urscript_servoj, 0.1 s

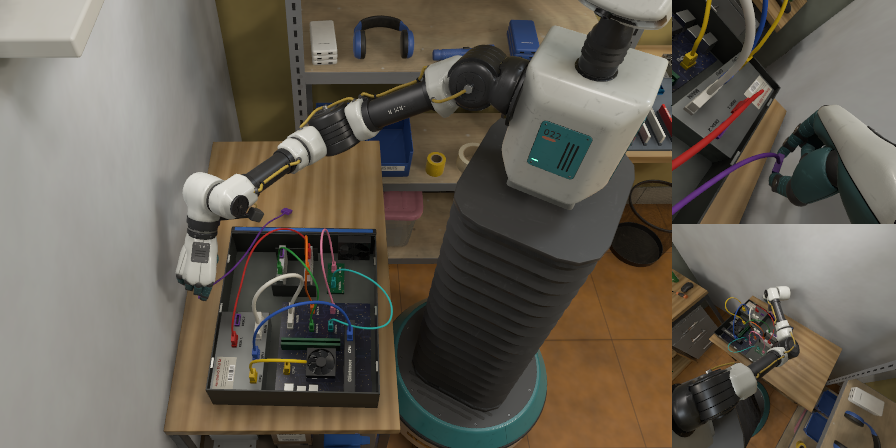R joints 15 52 80 66 -63 -46, 487 -538 165, 11 -18 -98, 85 52 0, 10, tips 13 30 125, 15 64 126, 7 45 62, -10 43 56, -22 42 51. Torso joints 445. Base. Camera 864 9 1215, -51 -30 -81, -51 86 0
servoj([0.2634, 0.9092, 1.4031, 1.1558, -1.1079, -0.7989])
rq_move(230)
set_thumb([0.013, 0.030, 0.125])
set_index([0.015, 0.064, 0.126])
set_middle([0.007, 0.045, 0.062])
set_ring([-0.010, 0.043, 0.056])
set_little([-0.022, 0.042, 0.051])
set_torso([0.445])
set_base([0.000, 0.000, 0.0000])

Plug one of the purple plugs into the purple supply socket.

servoj([0.3486, 0.8695, 1.3377, 1.1957, -1.2308, -0.7543])
rq_move(255)
set_thumb([0.015, 0.043, 0.121])
set_index([0.017, 0.051, 0.122])
set_base([0.000, 0.000, 0.0002])
